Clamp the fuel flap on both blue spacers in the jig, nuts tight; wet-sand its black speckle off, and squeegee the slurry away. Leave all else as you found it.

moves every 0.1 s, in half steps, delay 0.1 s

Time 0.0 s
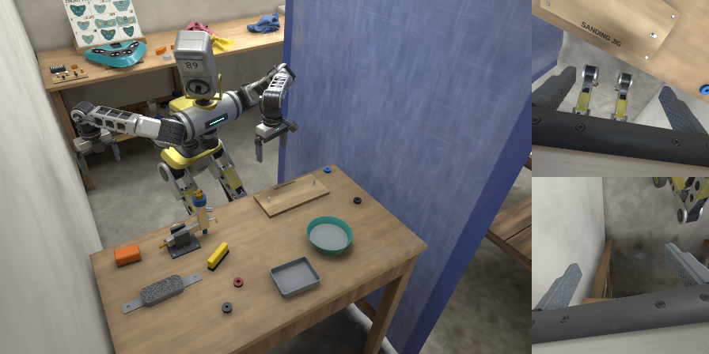C538 R352703520500600500571500570110e422659508 L504695530500600500429500430110e514652600

hold
R499500504500502500500
R498496519504508498500
R496492543509518492500
R496488569516532487500e458484494
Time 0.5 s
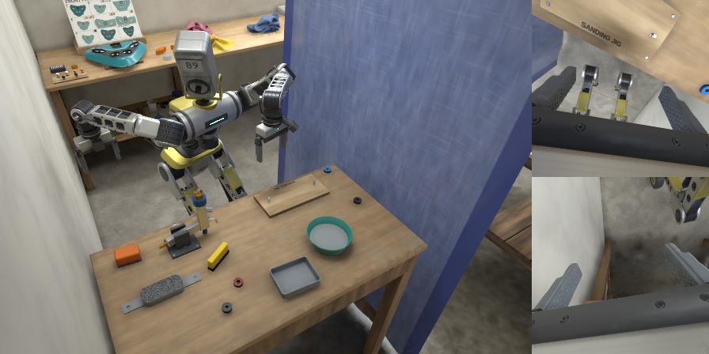C538 R351702523502600502574497567110e421659508 L504695530500600500429500430110e514652600

R501484594522544482500e444482496
R512480613526554477500e430482494
R527474625532562470500e417486494
R545466629539570465500e407490497
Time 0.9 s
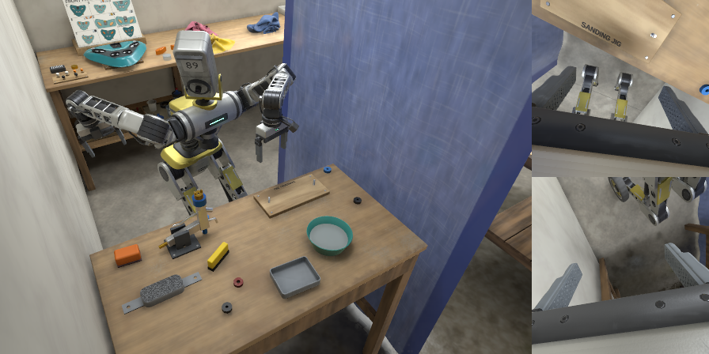C538 R353698544520597515591476534110e410655507 L504695530500600500429500430110e514652600

R562456620544574458500e403496501
R573444603547574455500e402502503
R578436582551572454500e404510507
R575430556552570452500e408518508
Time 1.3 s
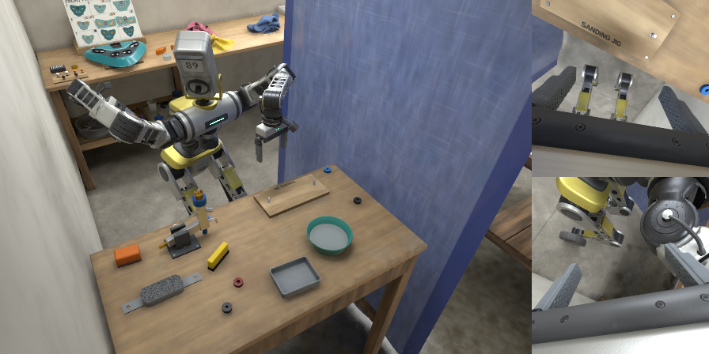C538 R364690567554581523584450479110e389653507 L504695530500600500429500430110e514652600

R566426533549564452500e416524509
R553428514545554454500e427526510
R540436502538546459500
R526448493531536468500
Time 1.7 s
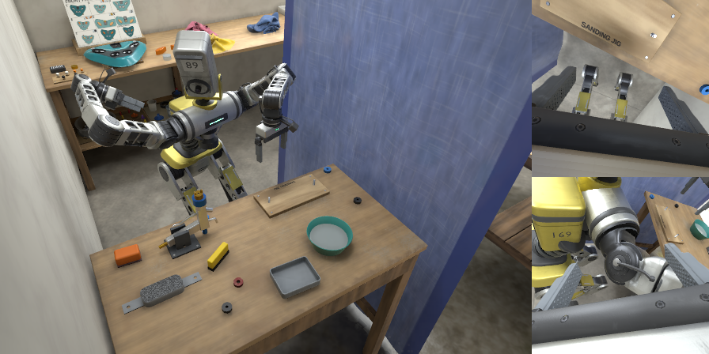C538 R380672575588546510536446424110e371658509 L504695530500600500429500430110e514652600

R515464491523524478500
R508480494513512487500
hold
hold
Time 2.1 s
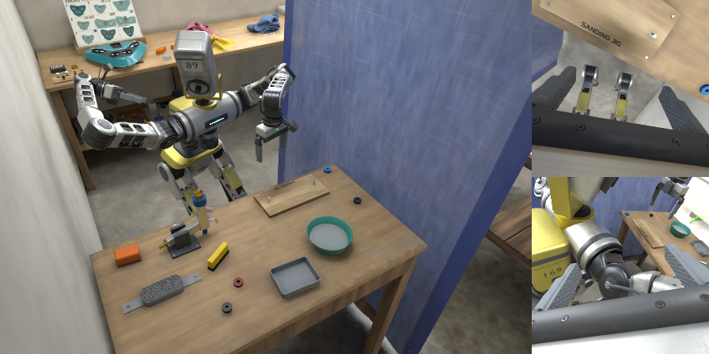C538 R383666574595532501516455412110e363661510 L504695530500600500429500430110e514652600

hold
R501500498502500501500
R507498495505502504500
R516494490512508510500e499514492
R528492481522512518500e494526488
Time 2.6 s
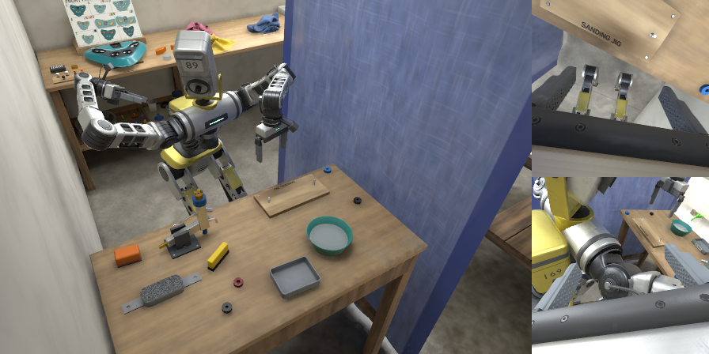C538 R384665573594534501516457411110e364662510 L504695530500600500429500430110e514652600

R537492473530516527500e494534482
R547494464538520533500e493538484
R555498457545522539500e491546482
R560508448550522546500e487552484
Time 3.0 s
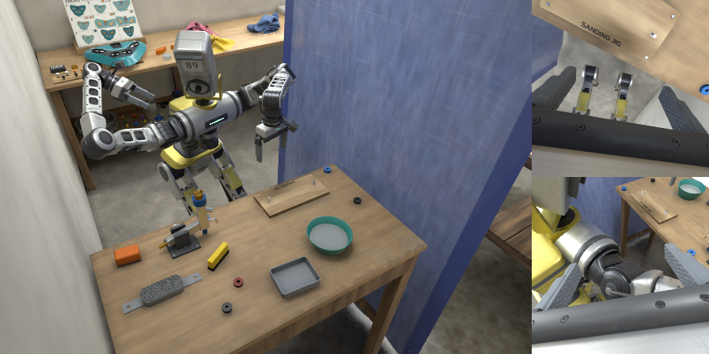C538 R393664566584554500510484402110e363669506 L504695530500600500429500430110e514652600

R559520443553524549500e483558486
R558534441556526551500e478556495
R552546442558526555500e474554500
R544556446558524555500e473550504
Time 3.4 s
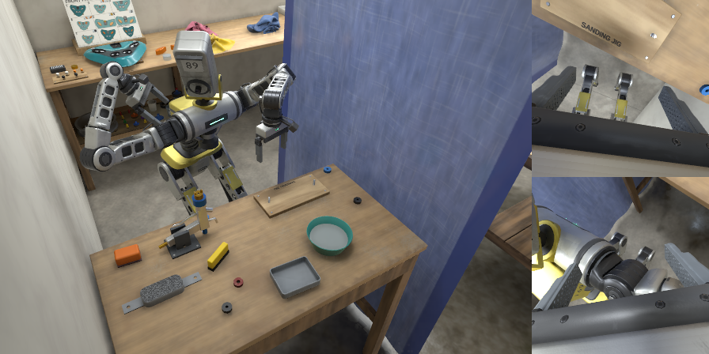C538 R404668556562578513493521403110e359681503 L504695530500600500429500430110e514652600

R536564452558522552500e471546510
R526568462555520550500e470540514
R517566470550518543500e469532519
R509560479544516538500e472524521
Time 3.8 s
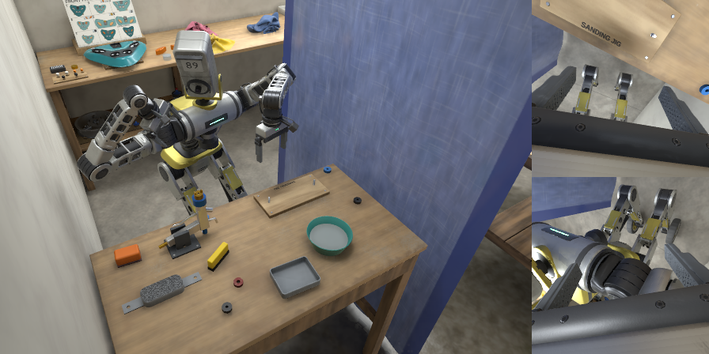C538 R413684544528584546459554426110e353691505 L504695530500600500429500430110e514652600

R503552487536514532500
R501540493528510526500
R500526497519508518500
R498514499508504509500
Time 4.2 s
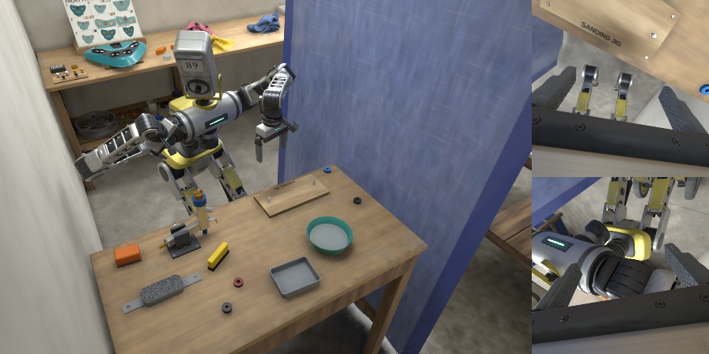C538 R414693542516576564441559444110e348695509 L504695530500600500429500430110e514652600

hold
R500500500500500500500
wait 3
R507502495497500500500
R519506487494500501500
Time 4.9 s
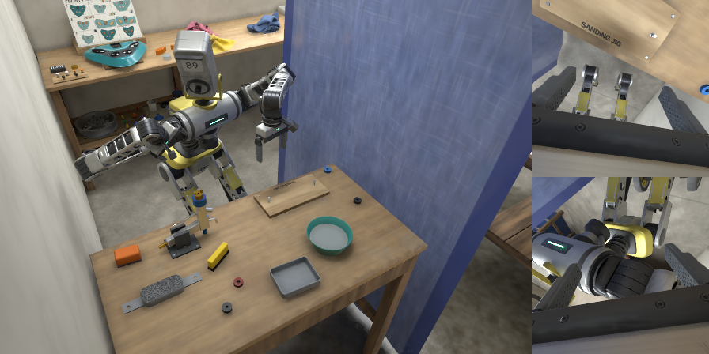C538 R414695542514573566438559448110e347695510 L504695530500600500429500430110e514652600

R533510478489498501500
R547514471482498503500e546482468
R559516463475498505500e557468464
R570516459467498506500e569458463
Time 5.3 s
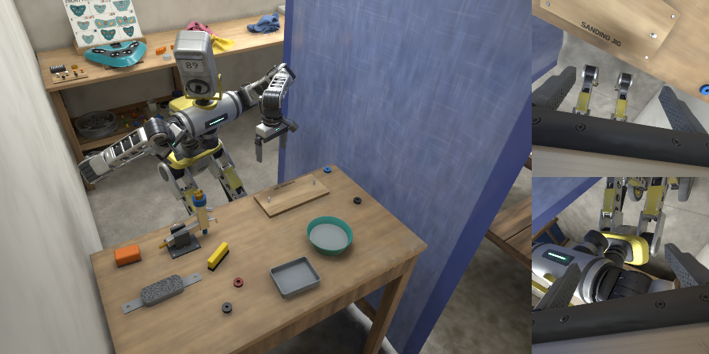C538 R421697537512579560438553443110e354694504 L504695530500600500429500430110e514652600

R575518455461500510500e575448468
R575514452456502510500e572432481
R569508453453504511500e566428492
R559504453454506509500e558432501
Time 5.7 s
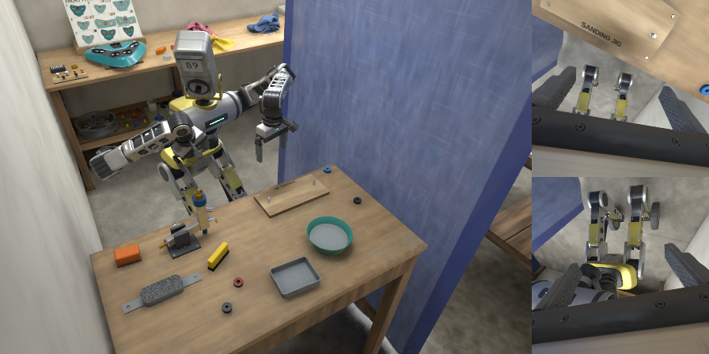C538 R436701528506593535435530430110e370682498 L504695530500600500429500430110e514652600

R549500455458506507500e548440508
R535496464465506505500e534450512
R522494476477504502500e521468509
R510496488489502501500e509486505
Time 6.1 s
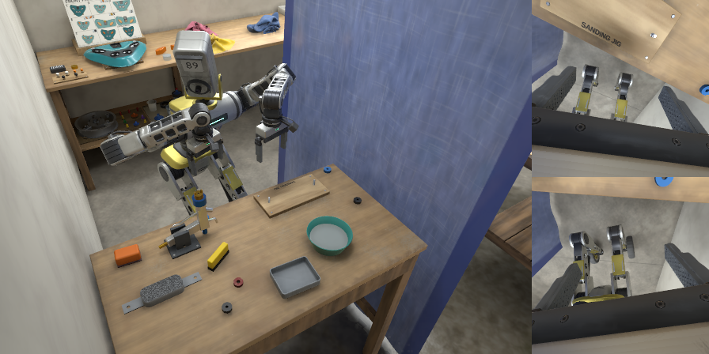C538 R447701519501600508431506427110e381668499 L504695530500600500429500430110e514652600

R504500495
hold
hold
hold
